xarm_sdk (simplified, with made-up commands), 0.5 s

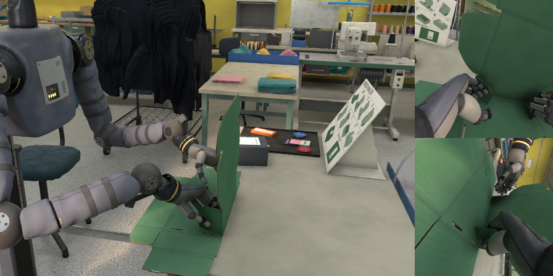R 568 -110 24, 63 -11 -77, 19 98 2, 0, tips 11 45 121, 16 57 126, 4 55 125, -12 53 121, -28 52 109. L 553 81 59, 24 -77 -59, -95 -30 0, 34, tips 15 -22 124, 22 -70 126, 4 -72 125, -12 -73 122, -27 -75 109. Base. Camera 712 -1015 591, -15 93 -34, 99 17 2
right.set_servo_cartesian([568.2, -110.2, 24.3, 178.4, 39.9, 167.9])
right.set_gripper_position(0)
right.move_thumb(10.5, 45.0, 121.0)
right.move_index(15.8, 57.2, 126.2)
right.move_middle(3.9, 55.4, 125.0)
right.move_ring(-12.4, 53.1, 120.7)
right.move_little(-27.6, 52.2, 109.2)
left.set_servo_cartesian([552.9, 81.0, 58.8, -179.8, -54.0, -72.8])
left.set_gripper_position(302)
left.move_thumb(15.2, -21.9, 124.1)
left.move_index(21.6, -70.2, 125.9)
left.move_middle(3.8, -71.9, 125.3)
left.move_ring(-12.4, -72.6, 121.6)
left.move_little(-27.5, -74.9, 109.2)
base.move(0.0, 0.0, 0.0)

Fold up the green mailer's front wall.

right.set_servo_cartesian([565.5, -113.8, 4.2, 180.2, 38.0, 168.9])
right.move_thumb(18.5, 69.3, 108.3)
right.move_index(19.9, 35.3, 117.3)
right.move_middle(4.2, 46.9, 121.3)
right.move_ring(-11.9, 51.2, 120.2)
right.move_little(-27.3, 51.8, 109.0)
left.set_servo_cartesian([530.9, 152.5, 63.4, -179.5, -56.2, -79.4])
left.set_gripper_position(493)
left.move_thumb(15.2, -12.0, 124.1)
left.move_index(21.1, -82.9, 125.5)
left.move_middle(3.8, -81.9, 125.3)
left.move_ring(-12.4, -82.5, 121.7)
left.move_little(-27.5, -83.9, 109.2)
base.move(0.1, 0.0, 0.0)
